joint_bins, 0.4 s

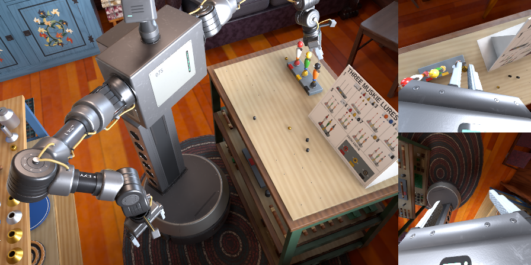R joints -41 123 21 131 -56 3 149, 365 -430 241, 0 0 -100, 0 -100 0, 110. L joints 109 93 -108 112 -74 -17 -46, 408 624 245, 36 18 -91, 47 -88 1, 15. Torso joints 807. Base. Camera 857 -604 1355, -44 41 -80, 76 64 -9

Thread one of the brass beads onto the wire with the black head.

129 128 128 129 128 128 128 255 121 131 123 124 141 126 119 29 128 128 128 128
